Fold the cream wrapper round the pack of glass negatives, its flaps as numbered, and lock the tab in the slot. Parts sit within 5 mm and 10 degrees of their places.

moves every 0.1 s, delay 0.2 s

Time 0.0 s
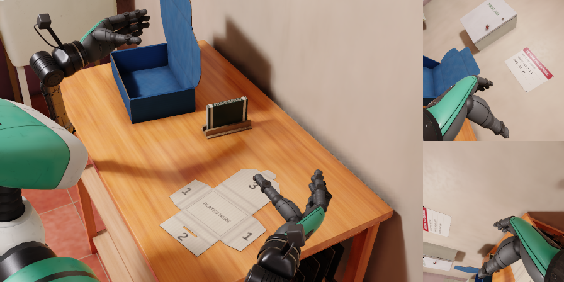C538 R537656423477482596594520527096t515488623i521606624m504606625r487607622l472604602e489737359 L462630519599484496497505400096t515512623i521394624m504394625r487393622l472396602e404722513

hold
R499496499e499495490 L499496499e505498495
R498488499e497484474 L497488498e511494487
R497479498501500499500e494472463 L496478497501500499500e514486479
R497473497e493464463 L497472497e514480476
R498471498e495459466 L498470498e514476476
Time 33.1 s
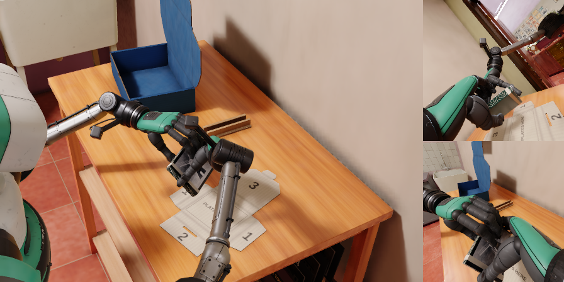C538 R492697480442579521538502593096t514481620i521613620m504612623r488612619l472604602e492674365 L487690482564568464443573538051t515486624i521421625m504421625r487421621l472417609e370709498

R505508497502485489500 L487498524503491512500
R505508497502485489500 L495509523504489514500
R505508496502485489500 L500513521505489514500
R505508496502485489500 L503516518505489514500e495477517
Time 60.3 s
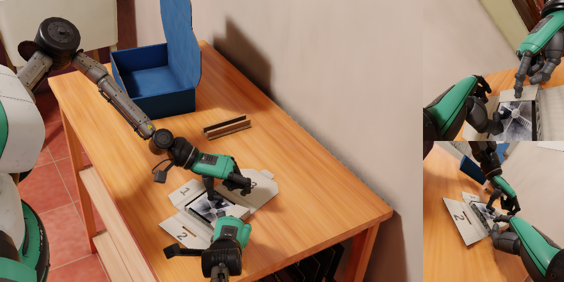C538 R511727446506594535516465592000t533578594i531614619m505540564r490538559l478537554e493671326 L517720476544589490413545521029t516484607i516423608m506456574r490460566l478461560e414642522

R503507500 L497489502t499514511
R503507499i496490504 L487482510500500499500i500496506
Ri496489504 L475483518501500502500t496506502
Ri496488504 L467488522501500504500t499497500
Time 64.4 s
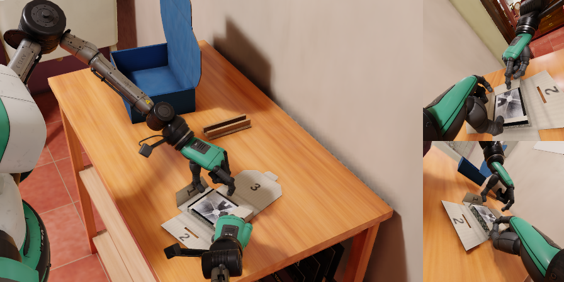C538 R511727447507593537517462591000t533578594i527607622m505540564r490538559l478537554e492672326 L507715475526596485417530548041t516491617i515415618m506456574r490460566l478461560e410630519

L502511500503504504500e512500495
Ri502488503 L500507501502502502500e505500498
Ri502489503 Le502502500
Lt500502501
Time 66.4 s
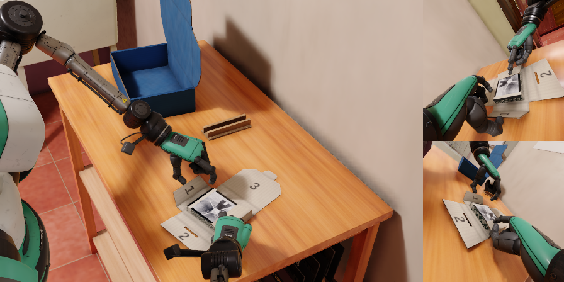C538 R511727447507593537517462591000t533578594i529611621m505540564r490538559l478537554e492672326 L495718487530595489411532533042t514492617i515415618m506456574r490460566l478461560e394633523

L511489491500504499500
L510487491499506498500t501499500
L510490491499506499500
L510492492499505500500t501498500
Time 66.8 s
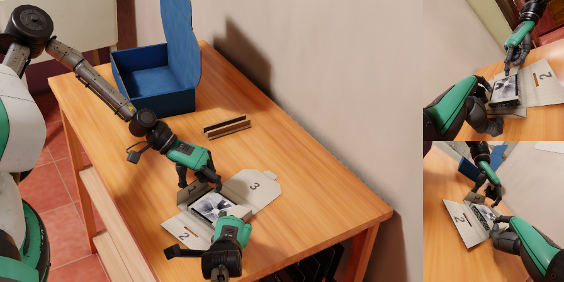C538 R511727447506593537517462591000t533578594i529611621m505540564r490538559l478537554e492672326 L499720483530595489412532535042t515493617i515415618m506456574r490460566l478461560e399635523

Ri499485505 L508496494500503500500
L505499497
Lt501498500
Ri499484505 L501501501499500500500
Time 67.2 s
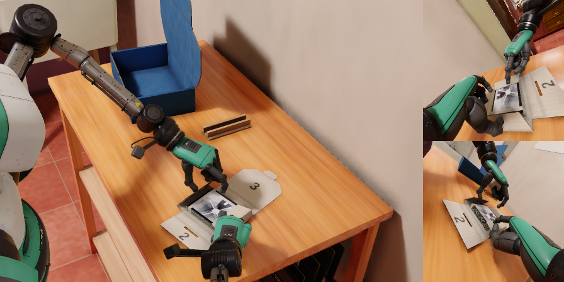C538 R511727447507593537517462591000t533578594i529611621m505540564r490538559l478537554e492672326 L502716479530594486415533541042t515492617i515415618m506456574r490460566l478461560e402634522

hold
hold
hold
Ri499484504 L504495498502499504500
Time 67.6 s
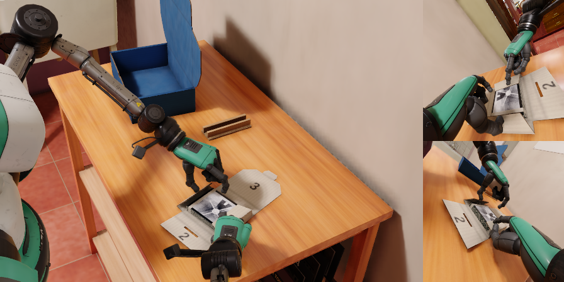C538 R511727447507593537517462591000t533578594i529611621m505540564r490538559l478537554e492672326 L503716479530594485415534541041t515491617i515415618m506456574r490460566l478461560e402635522

L507491497505498509500
Ri499484504 L511496495507497512500
L512506494507496514500
Ri499484504 L508514497505496511500t500501500
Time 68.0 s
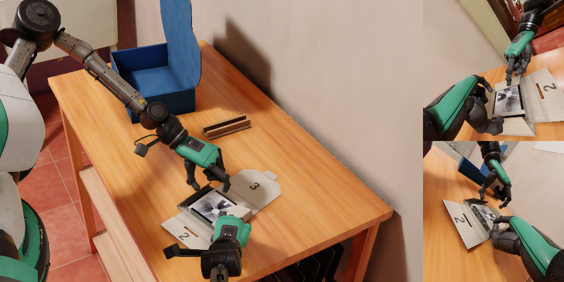C538 R511727447507593537517462591000t533578594i529610621m505540564r490538559l478537554e492672326 L503714478525596488413528541040t515491617i515415618m506456574r490460566l478461560e407627519

L502516502503497506500
L493512508501497502500
Ri499483505 L488506513499497499500
Ri499483505 L485503515498498494500
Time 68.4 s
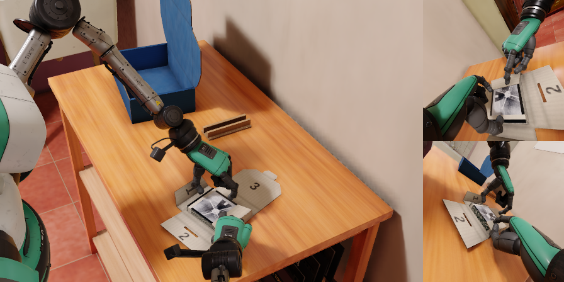C538 R511727447506593537517462591000t533578594i529611621m505540564r490538559l478537554e492672326 L506719477510599496408511538041t516491617i515415618m506456574r490460566l478461560e421616508

L484505514496498491500
L485506512495499488500
Ri499482505 L487507510495500488500
L491506507497500492500t499501500
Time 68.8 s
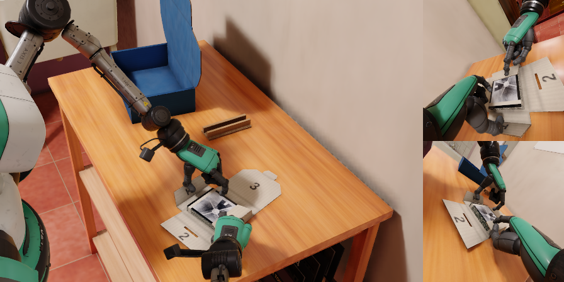C538 R511727447506593537517462591000t533578594i529611621m505540564r490538559l478537554e492672326 L500721482517598494408519534041t515492617i515415618m506456574r490460566l478461560e411623516

L494505505
L494501507t499503500
L491498511t499503500
Ri498482505 L489499513t499503500
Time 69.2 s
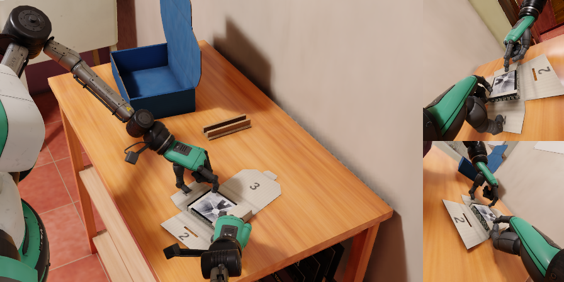C538 R511727447507593537517462591000t533578594i529610621m505540564r490538559l478537554e492672326 L496723485529595490411531533039t515490617i515415618m506456574r490460566l478461560e397636523

L490501512
L494502508t500501500
L498501504t501499500
hold
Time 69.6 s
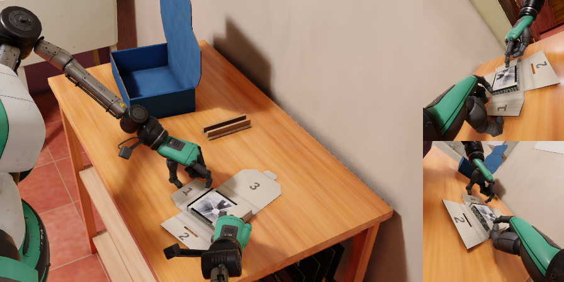C538 R511727447507593537517462591000t533578594i529610621m505540564r490538559l478537554e492672326 L492722490529595490411531533042t514493617i515415618m506456574r490460566l478461560e391636524

hold
L504501497
L508502492
L511503488500501500500
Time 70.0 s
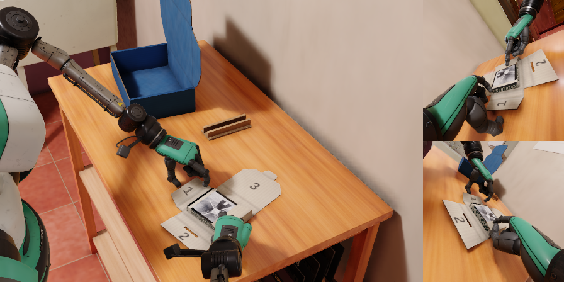C538 R511727447507593537517462591000t533578594i529610621m505540564r490538559l478537554e492672326 L491723491529595490411531533041t515492617i515415618m506456574r490460566l478461560e390636524

L511502488500502500500
L511500490500503500500
L510500491500503500500
L508498492
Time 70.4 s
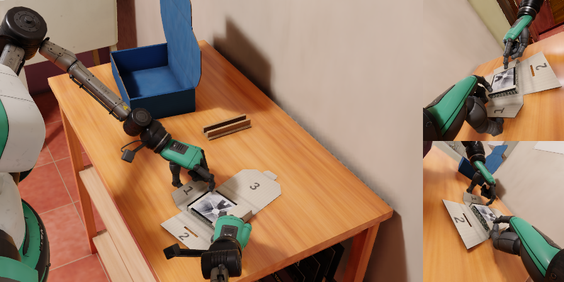C538 R511727447507593537517462591000t533578594i529610621m505540564r490538559l478537554e492672326 L495723486529595489411531534041t515492617i515415618m506456574r490460566l478461560e395636524

L506496493499502500500
L507492494499503500500
Ri499482504 L508490495500503500500
L510490494501503501500
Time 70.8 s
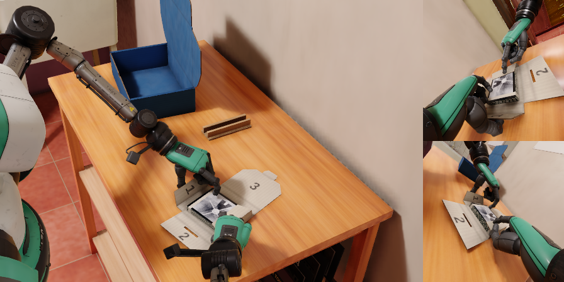C538 R511727447507593537517462591000t533578594i529610621m505540564r490538559l478537554e492672326 L498722483528595488412530537042t515492617i515415618m506456574r490460566l478461560e399636523

L511491492501503501500
L508495494500502501500
L505498497500501501500t500497499
L502500500
